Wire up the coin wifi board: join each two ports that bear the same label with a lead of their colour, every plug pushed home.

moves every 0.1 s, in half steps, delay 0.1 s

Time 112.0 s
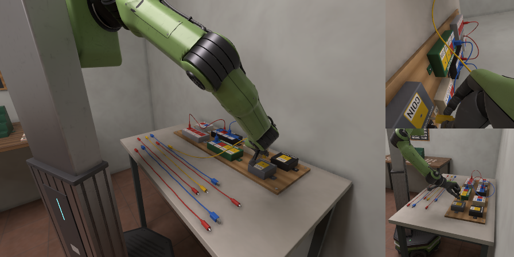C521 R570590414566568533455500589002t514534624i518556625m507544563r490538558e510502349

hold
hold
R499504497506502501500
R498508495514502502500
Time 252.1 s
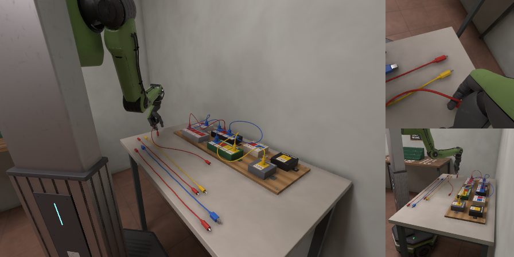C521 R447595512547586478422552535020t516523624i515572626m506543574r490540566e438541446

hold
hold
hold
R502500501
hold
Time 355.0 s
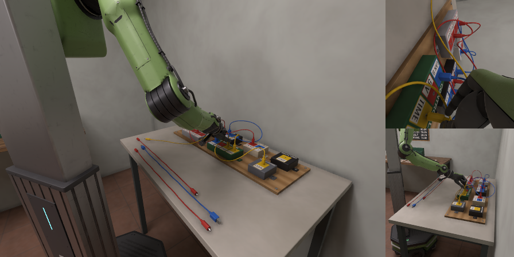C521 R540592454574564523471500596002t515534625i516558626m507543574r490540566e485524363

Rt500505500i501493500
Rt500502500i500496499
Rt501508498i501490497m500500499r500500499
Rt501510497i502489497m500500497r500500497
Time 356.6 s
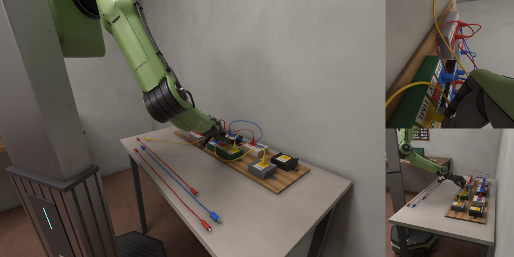C521 R540594453574562525469498595000t513538625i516555626m507543568r490541561e485524364

hold
R506510492497502503500
R504494502499500502500t502504499i501494498m500500502r500500501
R505490504500498500500t502496499i500504499m500500504r500499503
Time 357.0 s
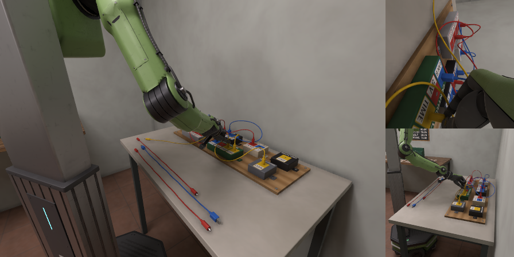C521 R540593453574563525470498595000t514538625i516554626m507543568r490541561e485524364

R503488503t501491500i499512500m500500506r500499505
R497484501501498498500t499490500i499512499
R489482500500496500500t499492500
R485476495500494500500t500497500
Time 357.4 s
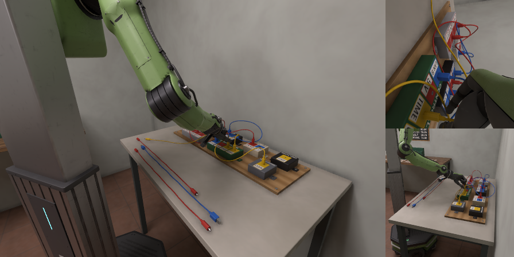C521 R540591453574562527468498595010t515529625i515564626m507543574r490540566e486523362

R484468493500496504500
R482452492503508523500
R477440492507522543500
R470440493512530551500
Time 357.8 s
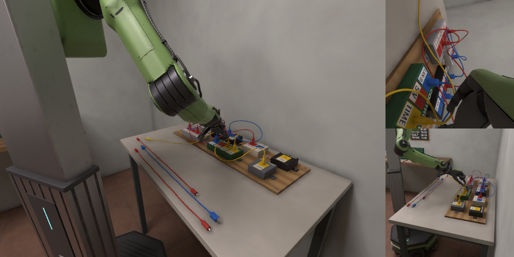C521 R535581452564573525474491596013t515527624i515567625m507543574r490540566e493514355

R466450493513534554500
R459464493513536554500
R451478491515536555500
R444492488515538555500
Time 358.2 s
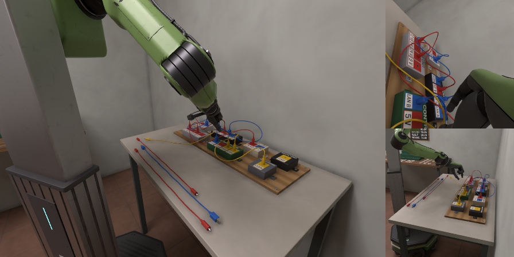C521 R527574450541589519501479598013t515527624i515567625m507543574r490540566e499506352

R439500485515538555500
R437508484515538555500
R438512483514540552500
R437512480514540552500
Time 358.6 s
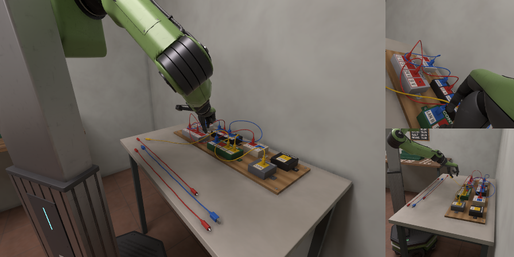C521 R511575447505597523542477588013t515527624i515567625m507543574r490540566e495504347

R438510481513538550500
R460506486507524532500
hold
hold
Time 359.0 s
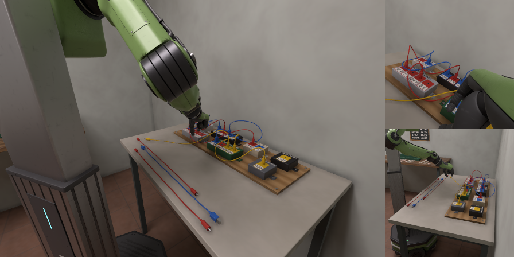C521 R502576444487595530561484577013t515527624i515567625m507543574r490540566e490506343

hold
B500500502
B500500509
B500500520
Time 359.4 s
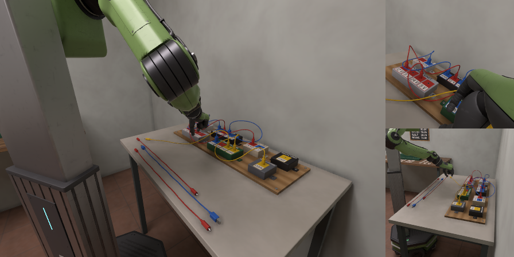C521 R502577445487595530561484578013t515527624i515567625m507543574r490540566e490506343

R499500502 B500500533
B500500543
B500500552
B500500559
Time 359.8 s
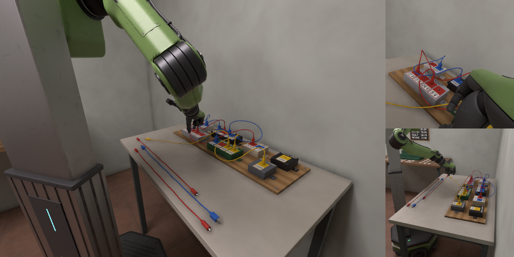C521 R496577457483595528551484585013t515527624i515567625m507543574r490540566e496506355

B500500567
B500500573
B500500577
R497500501 B500500580
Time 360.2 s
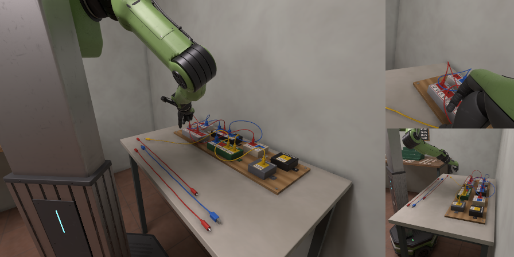C521 R483576472479595524535484592013t515527624i515567625m507543574r490540566e501506370

B500500582
B500500581
B500500579
B500500577
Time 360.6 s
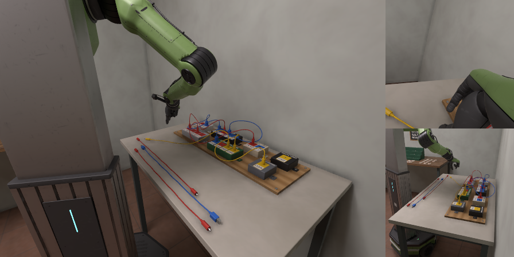C521 R460576491473595518509484598013t515527624i515567625m507543574r490540566e505506400

B500500573
B500500567
B500500558
R500500500 B500500550
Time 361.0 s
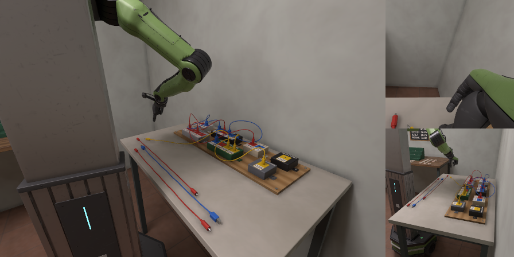C521 R442576500470595512491484598013t515527624i515567625m507543574r490540566e503506416

B500500541
B500500531
B500500520
R502500501 B500500510
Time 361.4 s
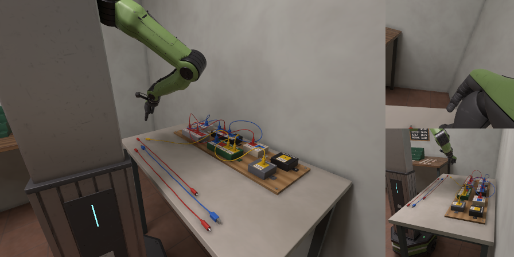C521 R430577504469595509480484597013t515527624i515567625m507543574r490540566e500506429

hold
hold
B500500500
R500506500e500506500
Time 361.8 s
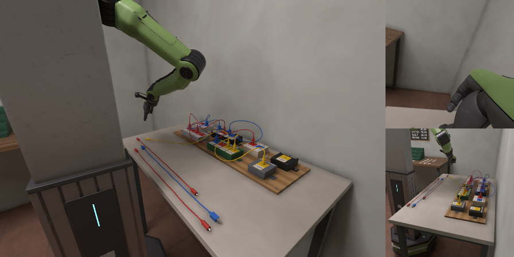C521 R429577504469595509479484596013t515527624i515567625m507543574r490540566e499506431

R500520500e500520500
R500536500e499538497
R499550502e494550493
R497554501e491556491
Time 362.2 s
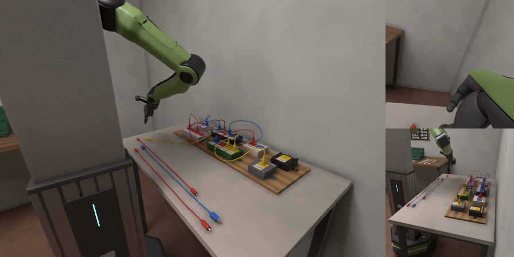C521 R429584504469595509479484596013t515527624i515567625m507543574r490540566e499512430

R498552499e494554493
R500548500e497548497
R499544502e502544501
R499540502e503542503
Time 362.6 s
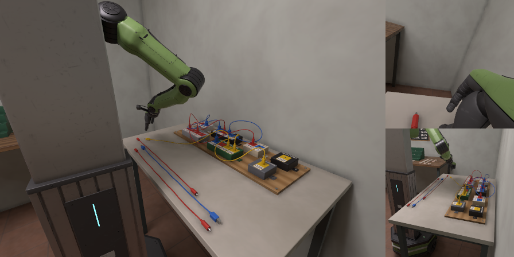C521 R429593504469595509479484596013t515527624i515567625m507543574r490540566e498521429

R500532500e508534510
R500518500e507518508
hold
hold
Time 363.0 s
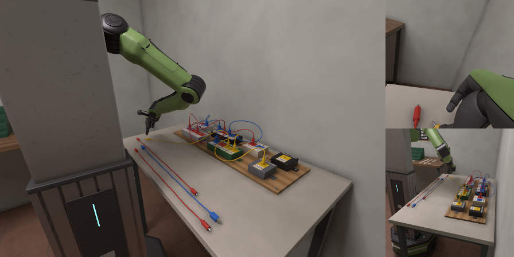C521 R429599504469595509479484596013t515527624i515567625m507543574r490540566e499528431

hold
hold
R491474505499500502500
R488450508496500505500
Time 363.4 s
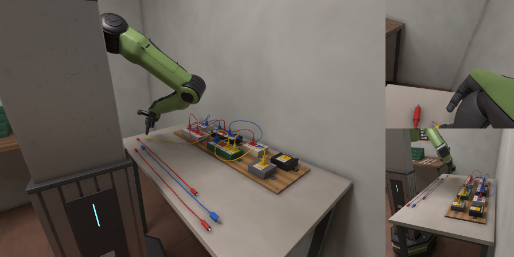C521 R428597505468594508479484597013t515527624i515567625m507543574r490540566e500526432

R507456494487502505500
R530482478475506506500
R542522475471512520500
R543554478477520536500
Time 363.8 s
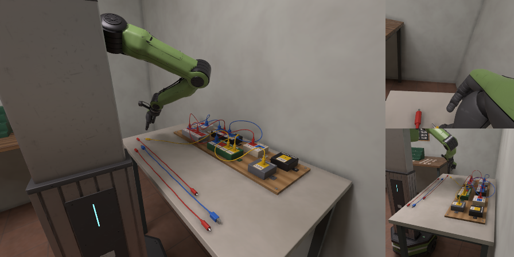C521 R432593502461592496484498599013t515527624i515567625m507543574r490540566e508512444

R533566484485528548500
R518560490495532550500
R503538497499522532500
R498514499501508512500
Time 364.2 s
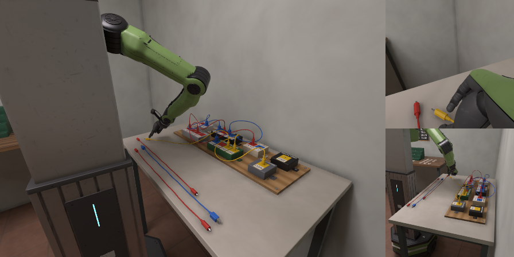C521 R436604499435576499502503600013t515527624i515567625m507543574r490540566e504520433

hold
hold
R491506511503508499500
R479512521503516499500
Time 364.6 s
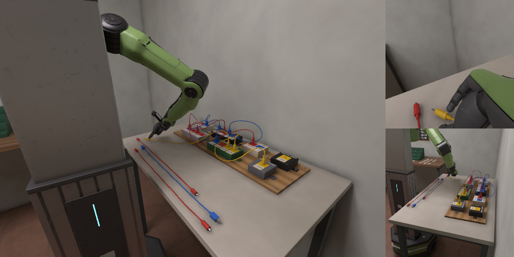C521 R435605501434575502505502600013t515527624i515567625m507543574r490540566e501525429

R474516528502518501500
R475518526502516501500
R484522515502512501500
R494522504500508500500
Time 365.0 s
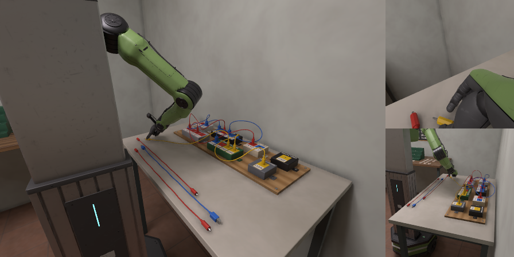C521 R431608506434574511517500599013t515527624i515567625m507543574r490540566e493534425

R500518500
R498512499
R498508499
R500506500500500500500
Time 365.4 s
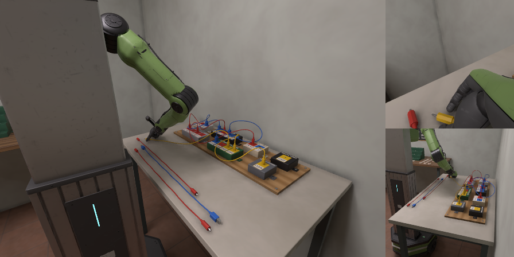C521 R430611506434574512519500598013t516527624i515567625m507543574r490540566e491537424

Rt499500500
hold
Rt498500500
hold
Rt498505500i500497500
Ri500496500
Rt499506500
Rt498506499i500496500
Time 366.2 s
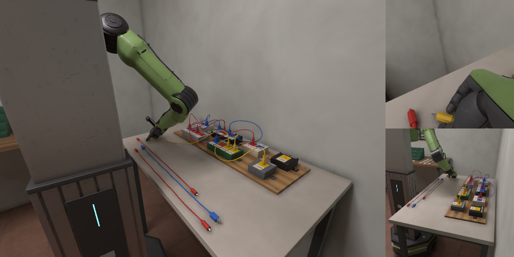C521 R431611505434574513519500598009t517529625i515564625m507543574r490540566e491537424

Rt498506499i500496500
Rt498506499i500496500
Ri500495500
Rt498499500i500497500
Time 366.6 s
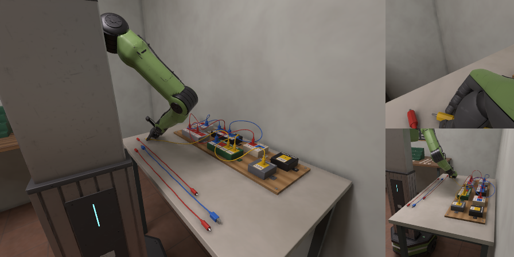C521 R431611506434574513519500598003t516534624i516561626m507543574r490540566e491537424

Rt499505498i501494498m500500499r500500499
Rt500512496i502488496m500500497r500500497
Rt501518494i503484494
Rm500500497r500500497
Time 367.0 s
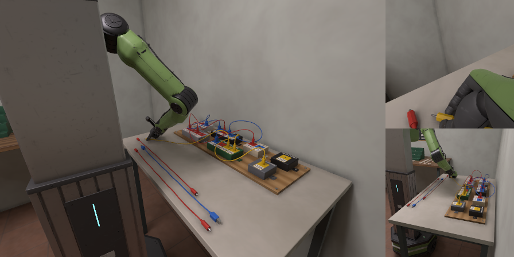C521 R430611506434574513519500598001t517535624i516558625m507544572r490540564e491537424

Rm500500497r500500497
Ri502484494m500500497
Rm500500497r500500497
hold
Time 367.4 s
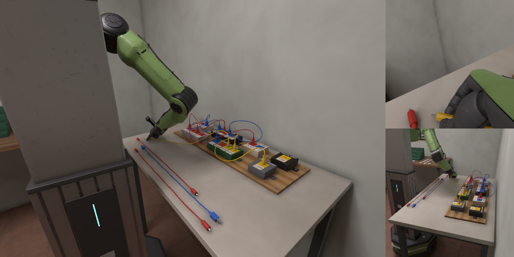C521 R430611506434574513519500598000t517536624i516558625m507544568r490540560e491537424

Rm500500497r500501497
hold
hold
Rm500500498r500498500
hold
hold
Rr500498501
hold
Rr500499500
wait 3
R500494500
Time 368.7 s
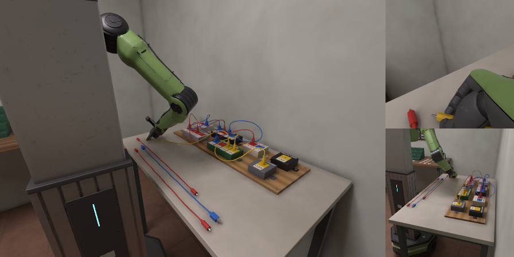C521 R430611506434574513519500598001t517536624i516558625m507544565r490538558e491537424

R502478501501494498500
R505442504509474500500
R509416515518454499500
R524420539523446497500
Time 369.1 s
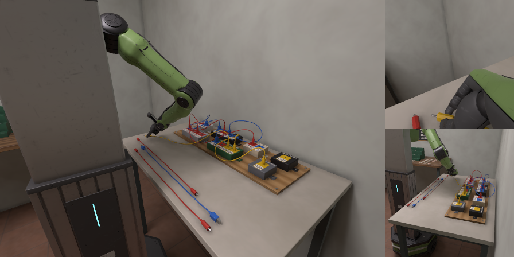C521 R431603506434574508507495600000t516536624i516558625m507544565r490538558e496532427

R544436564526448492500
R562452576525456487500
R572460579526466486500
R581466572526472486500
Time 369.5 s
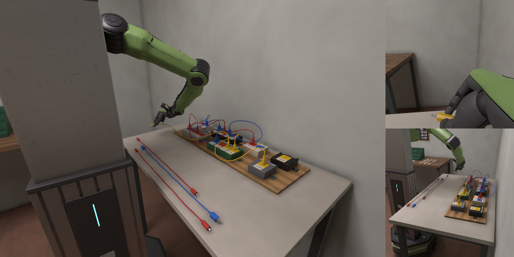C521 R443590521439579498468477592000t516536624i516558625m507544565r490538558e506511452

R587468566527476484500
R593470557528478482500
R596468550528478482500
R600470541529480480500
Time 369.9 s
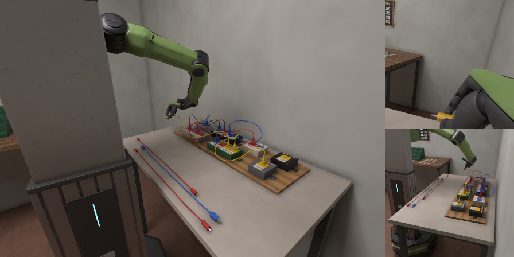C521 R463583535449586505449465578000t516536624i516558625m507544565r490538558e506504461

R605472530529482480500
R608476518529484480500
R601480509528488482500
R565488503518494489500
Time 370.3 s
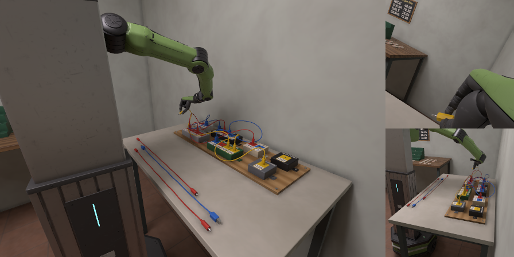C521 R484578540459590517436459565000t516536624i516558625m507544565r490538558e506502464

R522496501507498494500
R500500500
hold
hold
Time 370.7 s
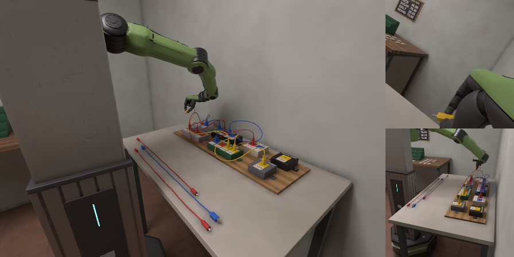C521 R489578540462590521433458561000t516536624i516558625m507544565r490538558e506502464

hold
B500500497
B500500490
B500500478
R503500499 B500500465
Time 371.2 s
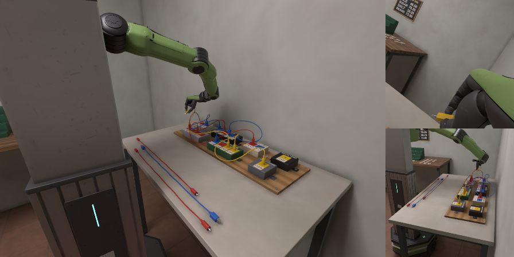C521 R492578539463590521434458563000t516536624i516558625m507544565r490538558e506502463

R503500497 B500500454
R503500497 B500500445
B500500437
B500500431
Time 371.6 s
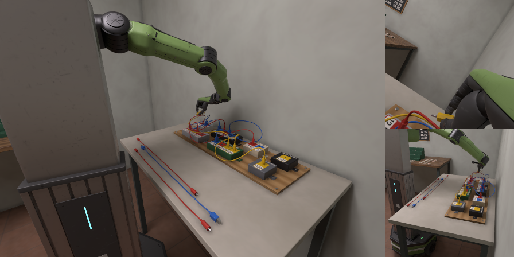C521 R511578524466590526444458571000t516536624i516558625m507544565r490538558e514502450

R501498498 B500500425
B500500422
B500500420
R498500499 B500500420
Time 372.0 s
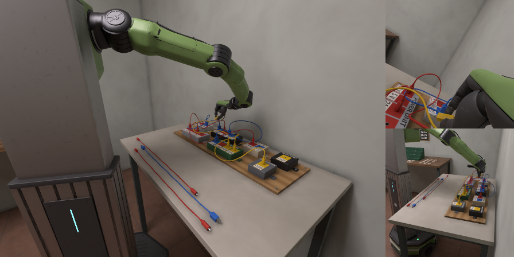C521 R537578497473590533461458582000t516536624i516558625m507544565r490538558e523502424

B500500422
B500500426
B500500431
B500500438
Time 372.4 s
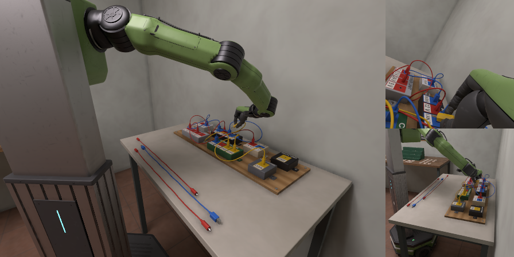C521 R556578464481590539480458589000t516536624i516558625m507544565r490538558e526502396

B500500447
B500500458
R498498504 B500500468
B500500479
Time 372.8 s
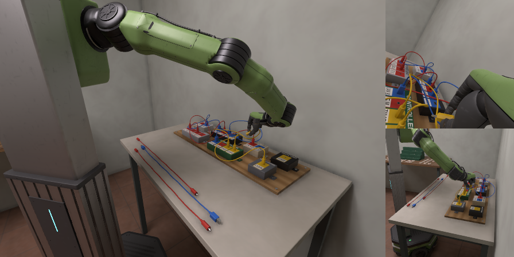C521 R565578439487590541495458590000t516536624i516558625m507544565r490538558e524502373

R498500504
R498500504
hold
hold
